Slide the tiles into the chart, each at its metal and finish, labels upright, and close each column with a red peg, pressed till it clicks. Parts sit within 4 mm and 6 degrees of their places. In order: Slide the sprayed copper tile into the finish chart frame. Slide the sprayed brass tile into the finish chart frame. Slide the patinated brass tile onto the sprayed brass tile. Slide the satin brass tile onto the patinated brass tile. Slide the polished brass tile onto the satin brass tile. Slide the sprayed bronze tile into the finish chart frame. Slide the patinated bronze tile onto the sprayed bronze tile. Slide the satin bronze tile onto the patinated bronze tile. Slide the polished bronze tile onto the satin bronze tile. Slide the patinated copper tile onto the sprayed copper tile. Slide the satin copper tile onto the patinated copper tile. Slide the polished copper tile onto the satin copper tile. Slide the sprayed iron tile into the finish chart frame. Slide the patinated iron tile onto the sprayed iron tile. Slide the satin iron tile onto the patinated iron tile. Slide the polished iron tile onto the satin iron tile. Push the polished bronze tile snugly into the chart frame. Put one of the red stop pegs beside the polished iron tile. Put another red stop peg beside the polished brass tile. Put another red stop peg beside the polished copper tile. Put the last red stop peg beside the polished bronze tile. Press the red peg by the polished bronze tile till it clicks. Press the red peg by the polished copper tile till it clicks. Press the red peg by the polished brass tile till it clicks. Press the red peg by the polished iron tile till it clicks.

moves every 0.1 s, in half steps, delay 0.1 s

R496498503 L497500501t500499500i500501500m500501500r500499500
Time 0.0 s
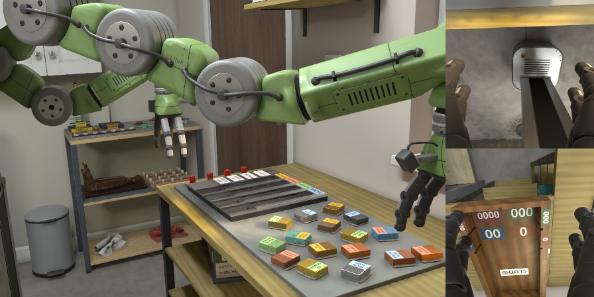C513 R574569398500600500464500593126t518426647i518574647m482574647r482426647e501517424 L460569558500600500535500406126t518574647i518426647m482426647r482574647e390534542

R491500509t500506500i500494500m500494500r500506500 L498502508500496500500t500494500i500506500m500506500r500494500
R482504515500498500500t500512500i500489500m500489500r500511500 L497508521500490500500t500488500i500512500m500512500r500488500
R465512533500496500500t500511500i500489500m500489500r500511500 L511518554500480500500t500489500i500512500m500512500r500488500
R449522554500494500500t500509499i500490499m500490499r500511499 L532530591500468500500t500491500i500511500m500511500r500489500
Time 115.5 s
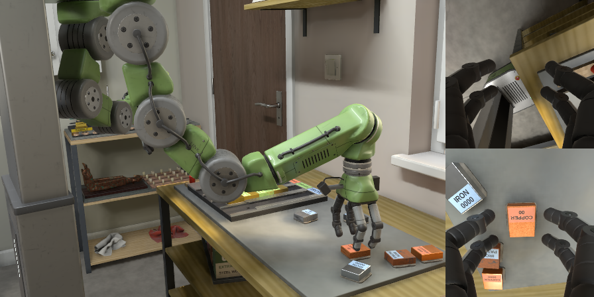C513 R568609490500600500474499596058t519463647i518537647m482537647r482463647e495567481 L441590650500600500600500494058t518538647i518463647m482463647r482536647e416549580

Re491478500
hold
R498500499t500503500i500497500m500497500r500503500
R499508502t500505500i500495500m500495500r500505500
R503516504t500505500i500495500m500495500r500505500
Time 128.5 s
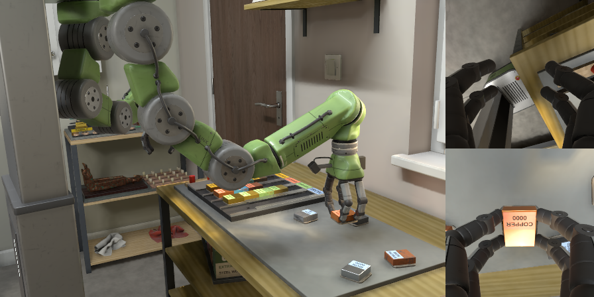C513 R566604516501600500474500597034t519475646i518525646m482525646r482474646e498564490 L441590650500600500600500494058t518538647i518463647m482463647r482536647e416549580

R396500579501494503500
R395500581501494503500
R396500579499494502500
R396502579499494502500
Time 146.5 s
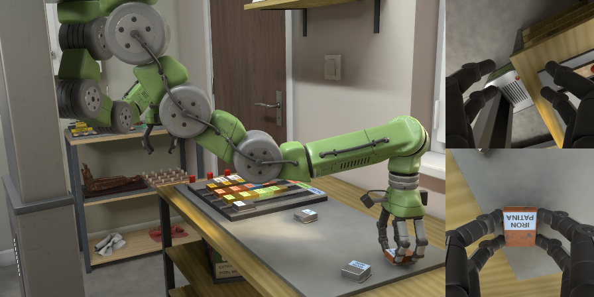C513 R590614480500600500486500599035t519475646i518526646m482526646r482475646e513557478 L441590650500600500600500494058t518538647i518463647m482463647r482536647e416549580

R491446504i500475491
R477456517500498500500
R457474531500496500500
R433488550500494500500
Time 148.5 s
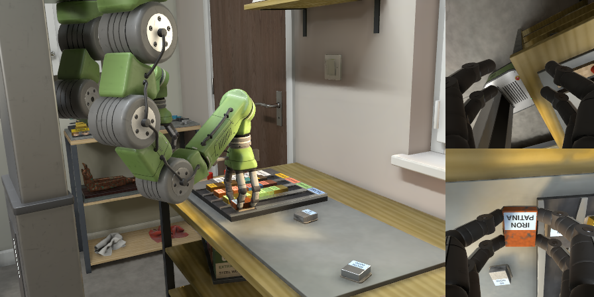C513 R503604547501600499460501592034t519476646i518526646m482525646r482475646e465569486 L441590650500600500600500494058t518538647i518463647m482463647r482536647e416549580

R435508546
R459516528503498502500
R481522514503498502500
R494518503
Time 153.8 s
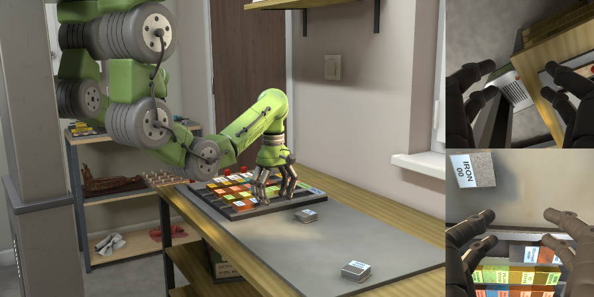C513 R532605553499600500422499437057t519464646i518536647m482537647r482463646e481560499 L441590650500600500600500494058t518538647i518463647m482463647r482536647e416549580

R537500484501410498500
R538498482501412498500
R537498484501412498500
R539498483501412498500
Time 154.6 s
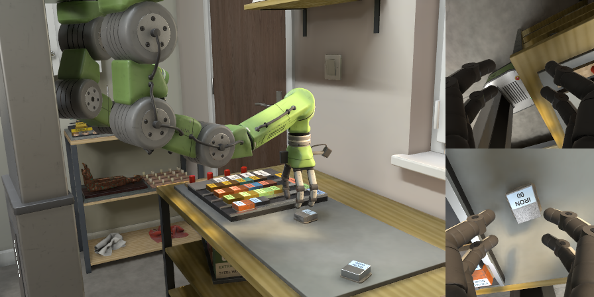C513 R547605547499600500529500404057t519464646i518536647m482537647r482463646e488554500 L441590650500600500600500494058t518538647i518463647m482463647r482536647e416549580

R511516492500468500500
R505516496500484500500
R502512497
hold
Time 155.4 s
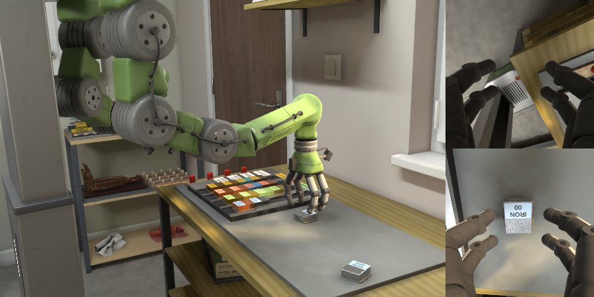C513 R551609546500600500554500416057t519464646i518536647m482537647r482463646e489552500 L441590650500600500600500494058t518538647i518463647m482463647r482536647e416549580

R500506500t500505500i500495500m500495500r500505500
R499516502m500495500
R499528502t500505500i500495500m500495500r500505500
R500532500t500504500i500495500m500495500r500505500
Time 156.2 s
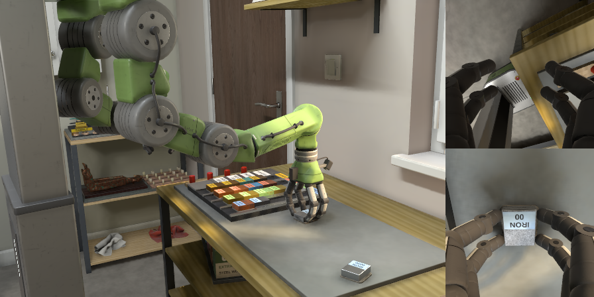C513 R551615546500600500554500416037t519473647i518527647m482526647r482473647e490554500 L441590650500600500600500494058t518538647i518463647m482463647r482536647e416549580

Rt500503499i500495499m500495499r500504499
R498498499t500509497i500486496m500486496r500514496
R498488499t500516495i500477492m500477492r500523492
R499472497500502500500t500517494i500474490m500475490r500525491
R499454497
R497446498500504500500m500476491
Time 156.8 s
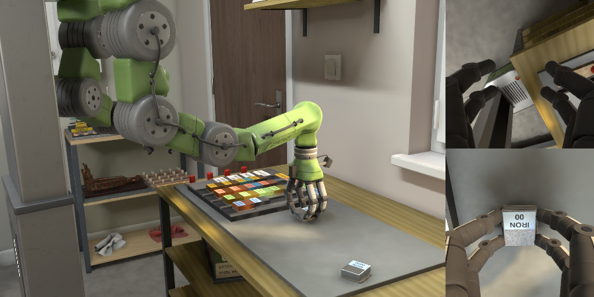C513 R551612546500600500553500415034t519475646i518525646m482525646r482474646e489553500 L441591650500600500600500494058t518538647i518463647m482463647r482536647e416549580

R488454500500516500500i500476491
R478472502500532500500
R464488503500554500500
R457496503500570500500
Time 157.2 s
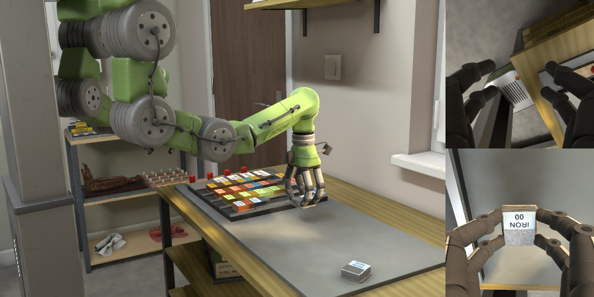C513 R548604547500600500538500408034t519475646i518525646m482525646r482474646e487552499 L441591650500600500600500494058t518538647i518463647m482463647r482536647e416549580

R450500504499582502500
R447500505499586502500m500481493r500519493
R444500506500588500500
R444500506500588500500
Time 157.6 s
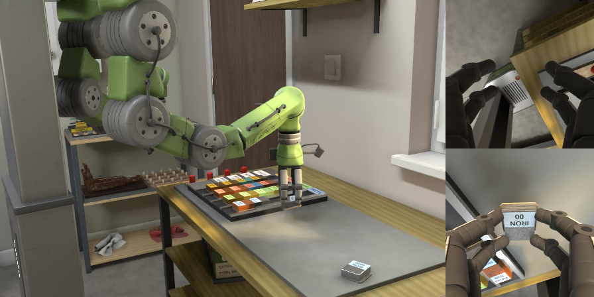C513 R539604548500600500488500401034t519475646i518525646m482521645r482478645e482555497 L441590650500600500600500494058t518538647i518463647m482463647r482536647e416549580

R444500506500588500500
R446498507502588501500
R447500505501588503500
R447500505499590502500
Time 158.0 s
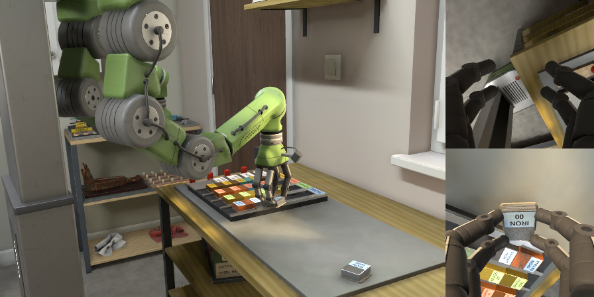C513 R527604550501600500431501427034t519475646i518525646m482521645r482478645e476560495 L441590650500600500600500494058t518538647i518463647m482463647r482536647e416549580

R447500505499590502500
R444498506500588500500
R444500506500588500500
R444500506499588502500
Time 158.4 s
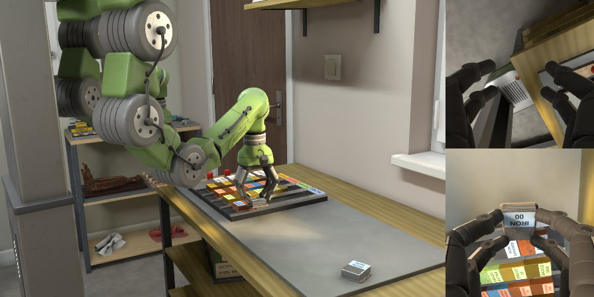C513 R516604551501600500402501483034t519475646i518525646m482521645r482478645e471563492 L441591650500600500600500494058t518538647i518463647m482463647r482536647e416549580

R447500505501588503500
R447500505501588503500
R447498505500590500500
R447498505500588500500
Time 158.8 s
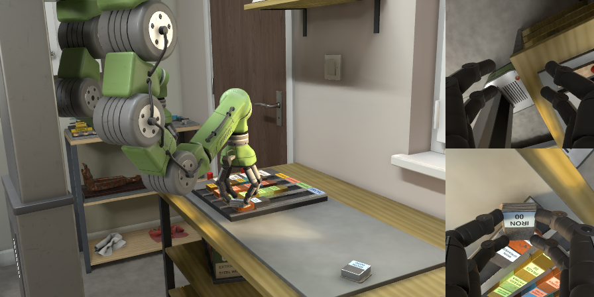C513 R504604552500600500414500552034t519475646i518525646m482521645r482478645e466568490 L441591650500600500600500494058t518538647i518463647m482463647r482536647e416549581

R452500503499576502500
R461504504499562502500
R474514502499542502500
R484522500502526501500
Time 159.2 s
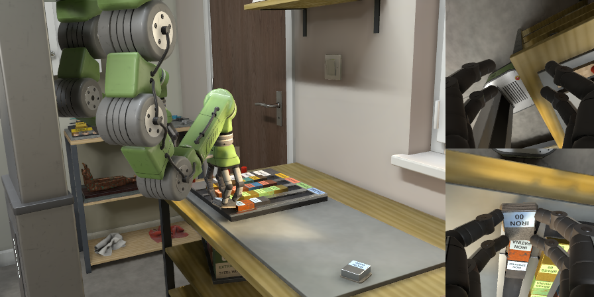C513 R495604554501600499448501585034t519475646i518525646m482521645r482478645e464569489 L441590650500600500600500494058t518538647i518463647m482463647r482536647e416549581

R494520499
R499512497
R499504497
R499500497500500500500
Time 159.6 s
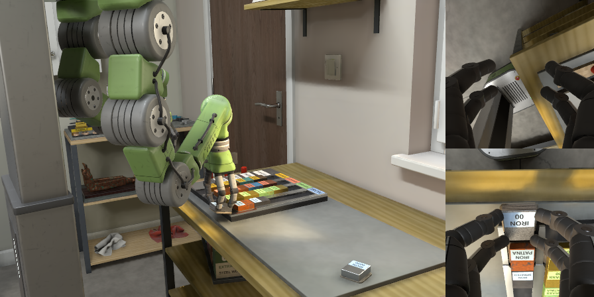C513 R493608554500600500458500591034t519475646i518525646m482521645r482478645e464572488 L441591651500600500600500494058t518538647i518463647m482463647r482536647e416549581

hold
hold
R497502496504500493500
R497506496509500484500
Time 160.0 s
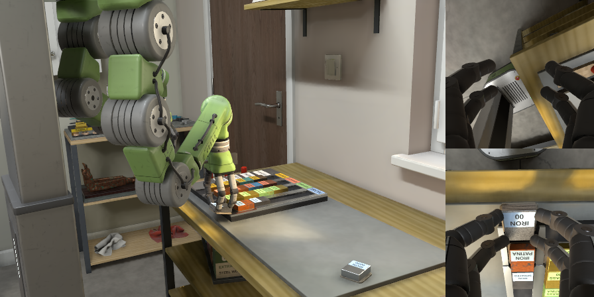C513 R493608554501600500458500591034t519475646i518525646m482521645r482478645e464572488 L441591650500600500600500494058t518538647i518463647m482463647r482536647e416549581

R498508499514498476500
R502508501516498472500
R515506506513500480500
R527502513508500490500
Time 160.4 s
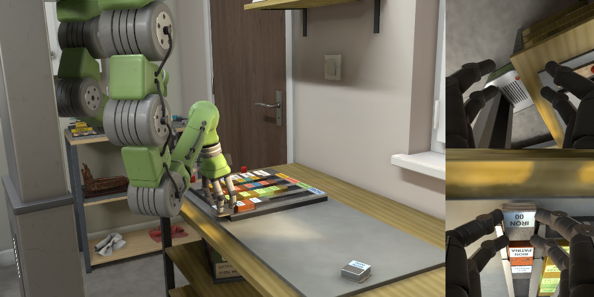C513 R495610555518598510457498590034t519475646i518525646m482521645r482478645e460576480 L440590650500600500600500494058t518538647i518463647m482463647r482536647e416549581

R539500517502500497500
R543500517
R543500517
R537500516
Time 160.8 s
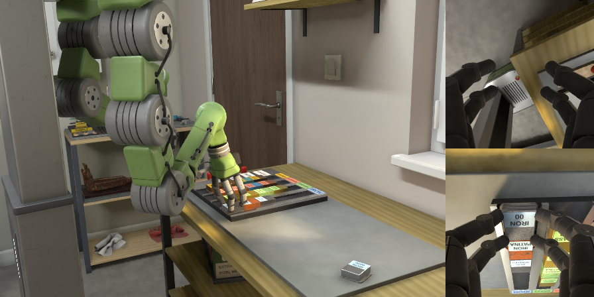C513 R504610559520597511457498590034t519475646i518525646m482521645r482478645e463576486 L441591651500600500600500494058t518538647i518463647m482463647r482536647e416549581

R528500511
R519500506
hold
hold
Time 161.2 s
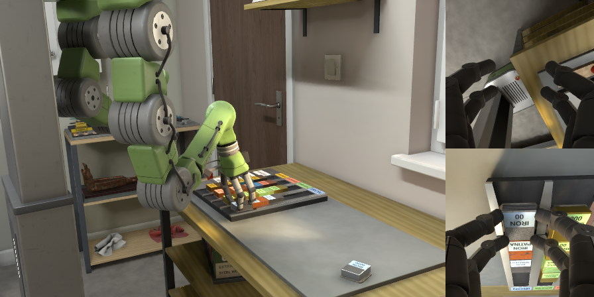C513 R508610561520597511457499590034t519475646i518525646m482521645r482478645e464575489 L441590650500600500600500494058t518538647i518463647m482463647r482536647e416549580

hold
R503500499t500508498i500487497m500490497r500510497
R506500501t500501500i500499500m500499500r500501500
Rt500499500i500501500m500501500r500499500
R503500499t500499500i500501500m500502500r500498500
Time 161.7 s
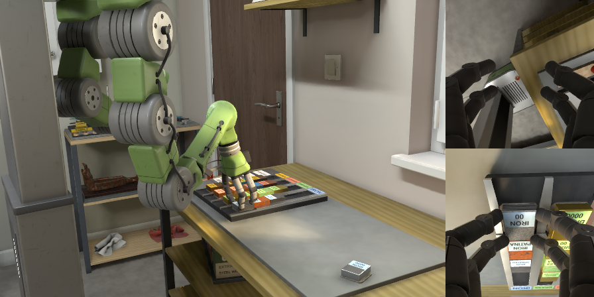C513 R509610562520597511457498590037t519473646i518527647m482521646r482478645e465575489 L441591650500600500600500494058t518538647i518463647m482463647r482536647e416549581

R501498498t500498500i500502500m500503500r500497500
R499492497t500497500i500502500m500504500r500496500
R499478497t500491500i500509500m500511501r500489501
R500468496500502500500m500512501r500488501
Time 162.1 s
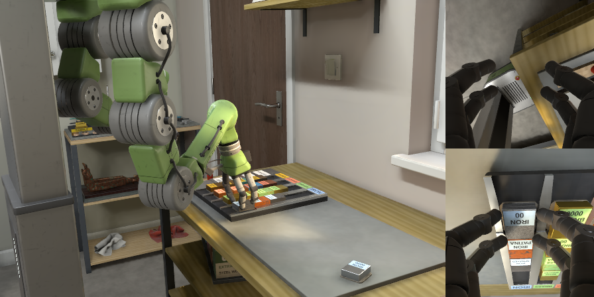C513 R509608562520597511457498590045t519469646i518530647m482526646r482473645e465575490 L441591651500600500600500494058t518538647i518463647m482463647r482536647e416549581

R507472483500512500500m500510501
R516482468499526502500m500506500
R531490444498546503500
R545496424500564504500i500501500
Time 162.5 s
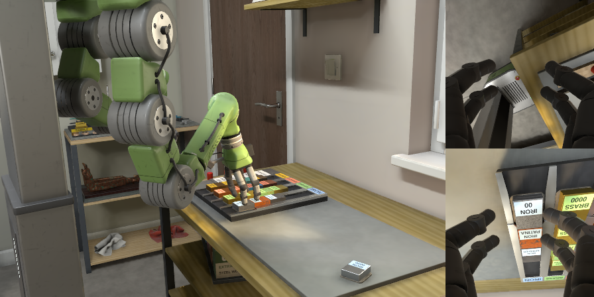C513 R512604555520598507474498597057t519464646i518536647m482536647r482464646e466574489 L441591651500600500600500494058t518538647i518463647m482463647r482536647e416549581

R553500408499578506500
R557500399499586506500
R558500395501588507500
R561500394501588507500
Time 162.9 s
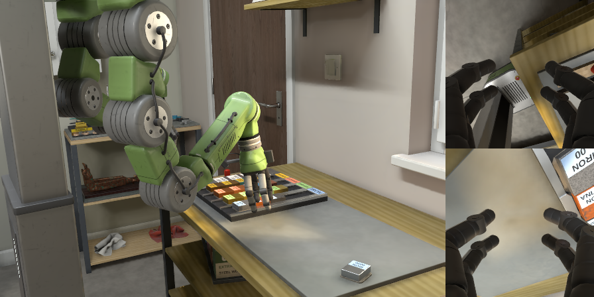C513 R522604538517599497525498597057t519463646i518537647m482537646r482464646e466574486 L441590650500600500600500494058t518538647i518463647m482463647r482536647e416549581

R561500394501588507500
R561500394502588505500
R560500392504588505500
R559498393504588505500
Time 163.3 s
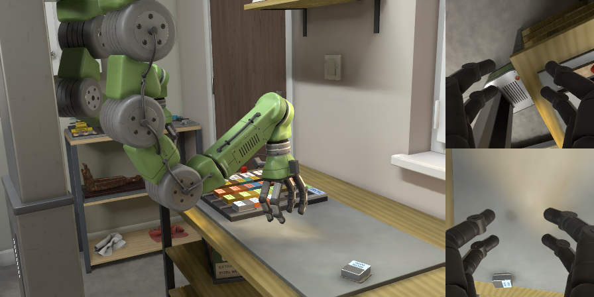C513 R536604513507599492582499557057t519463646i518537647m482537646r482464646e470572483 L441591650500600500600500494058t518538647i518463647m482463647r482536647e416549581

R559498393505588503500
R559498393504588500500
R560498392504588500500
R559500393504588500500
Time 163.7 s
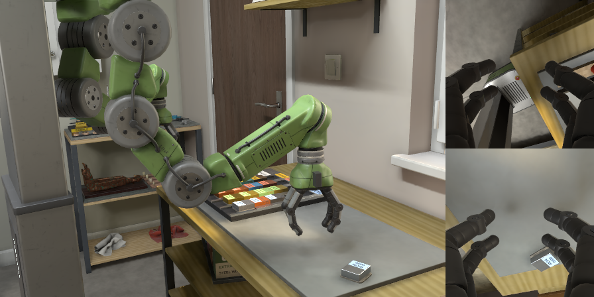C513 R547604494500600494600500504057t519463646i518537647m482537646r482464646e476569481 L441590650500600500600500494058t518538647i518463647m482463647r482536647e416549580

R558500395505586498500
R555498402505582496500
R544502417505568496500
R532508438502550497500
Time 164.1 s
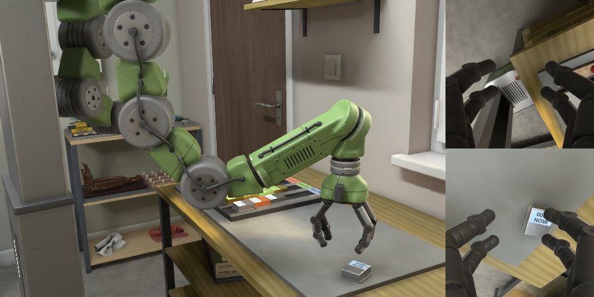C513 R559604474499600499584501446057t519463646i518537647m482537646r482464646e487569477 L441590650500600500600500494058t518538647i518463647m482463647r482536647e416549580

R518516464501528498500
R508520486499512497500
R500516496
R498506499
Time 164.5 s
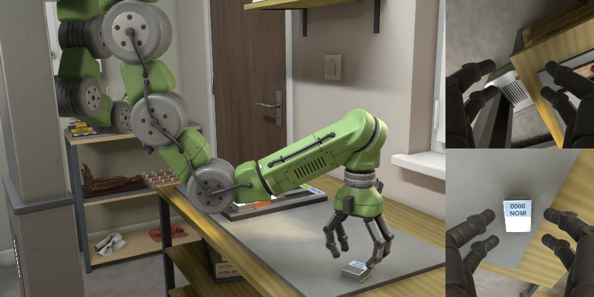C513 R563609467500600500573500432057t519463646i518537647m482537646r482464646e490570474 L441590650500600500600500494058t518538647i518463647m482463647r482536647e416549580

hold
R497500501500500500500
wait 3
R498498499
hold
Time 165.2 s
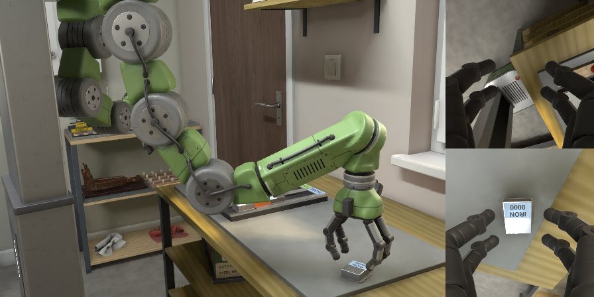C513 R563609467500600500573500432057t519463646i518537647m482537646r482464646e490570474 L441590650500600500600500494058t518538647i518463647m482463647r482536647e416549580

R497498501
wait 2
R498498499
hold
R498502499t500505500i500495500m500495500r500505500
R499512502
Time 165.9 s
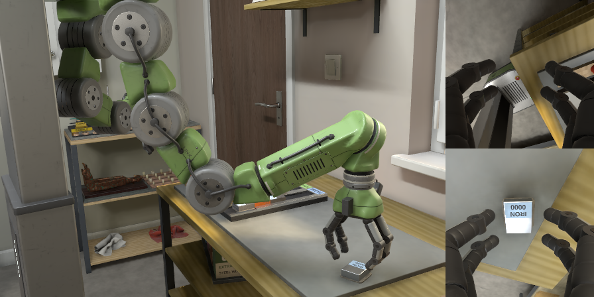C513 R562609467500600500573500432057t519464646i518537647m482537646r482464646e490570474 L441590650500600500600500494058t518538647i518463647m482463647r482536647e416549580

R500522504t500505500i500495500m500495500
R500530504t500505500i500495500m500495500r500504500
R499526502t500505500i500495500m500495500r500504500
R498516499t500505500i500495500m500495500r500504500
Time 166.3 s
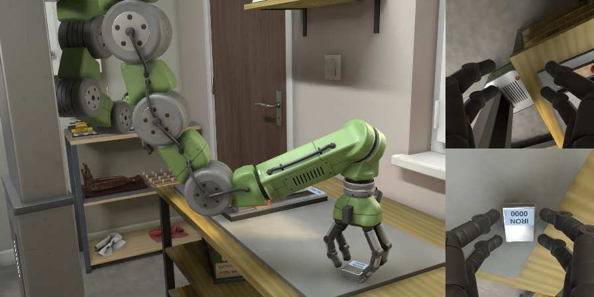C513 R563614468499600500573500432044t519470646i518531647m482531647r482469646e489571474 L441590650500600500600500494058t518538647i518463647m482463647r482536647e416549580

Rt500505500i500495500m500495500r500504500
Rt500505500i500495500m500495500r500504500
Rt500499500i500499500m500499500r500504500
Rt500504499i500493498m500494499r500505499
R498492499t500511496i500483495m500484495r500514496
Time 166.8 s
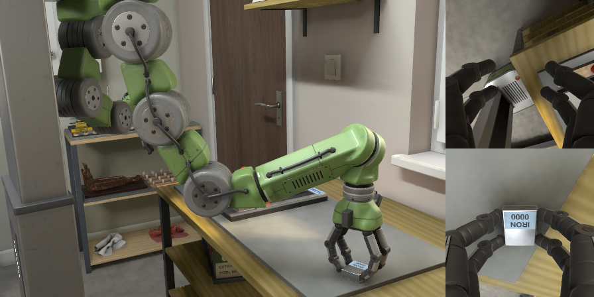C513 R563615468500600500573500432038t519474647i518527647m482527647r482473647e488572474 L441590650500600500600500494058t518538647i518463647m482463647r482536647e416549580

R498478499t500518494i500475491m500475491r500523492
R497462501t500518494i500475491m500475491r500525491
R496448503500498500500m500476491
R489450512500488500500r500524492
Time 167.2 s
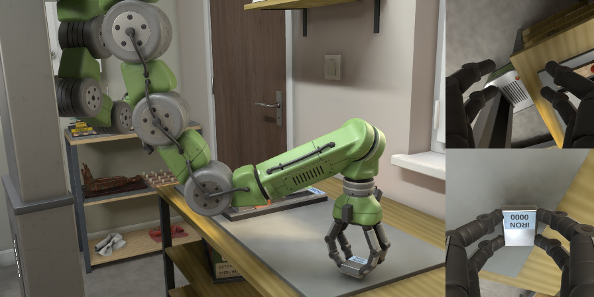C513 R563611468500600500573500432035t519475646i518525646m482525646r482474646e489571474 L441590650500600500600500494058t518538647i518463647m482463647r482536647e416549580

R477466529500474500500
R458484550500456500500
R440494570500436500500
R428498584499422502500
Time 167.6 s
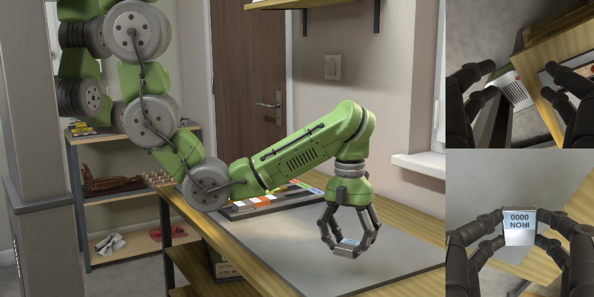C513 R558604474500600500584500446034t519475646i518526646m482525646r482474646e486569476 L441590650500600500600500494058t518538647i518463647m482463647r482536647e416549580

R423498592499414502500
R422498594502412501500
R422500594502412501500
R422502594502412501500
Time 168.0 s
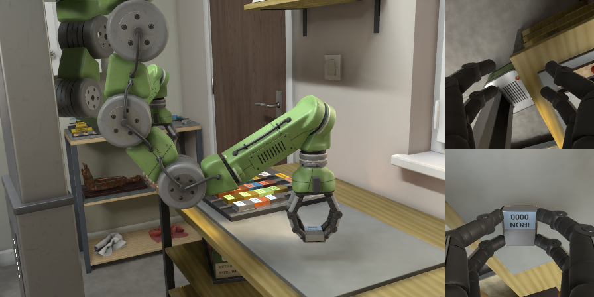C513 R543603492500600499600500502034t519475646i518526646m482525646r482474646e472569479 L441590650500600500600500494058t518538647i518463647m482463647r482536647e416549580

R421502596501410503500
R421500596501410503500
R421500596502412501500
R421500596503412502500
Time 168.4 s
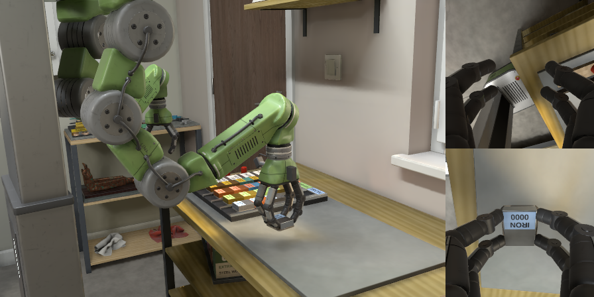C513 R527604512500600498578501562034t519475646i518526646m482525646r482474646e463568479 L441590650500600500600500494058t518538647i518463647m482463647r482536647e416549581

R421502596503412504500
R422500594502412501500
R422500594502412501500
R423500592502414501500
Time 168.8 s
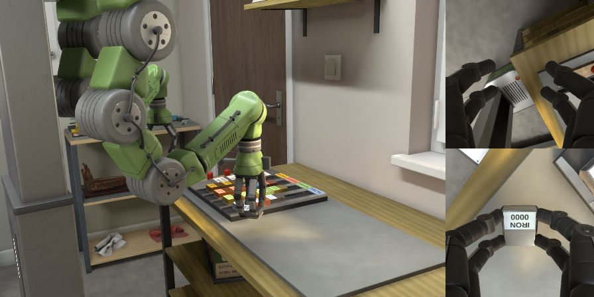C513 R509604534501600499519501598034t519475646i518526646m482525646r482474646e462567480 L441590650500600500600500494058t518538647i518463647m482463647r482536647e416549581

R429498586502420501500
R439504572502432501500
R456512551503450504500
R474518531503472504500
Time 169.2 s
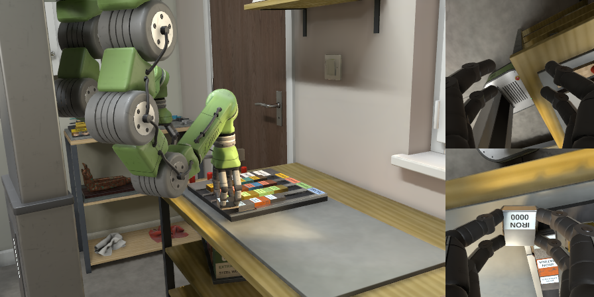C513 R497604550501600499470501596034t519475646i518526646m482525646r482474646e463566485 L441591650500600500600500494058t518538647i518463647m482463647r482536647e416549581

R490518513502488501500
R499514502
R499508497
hold
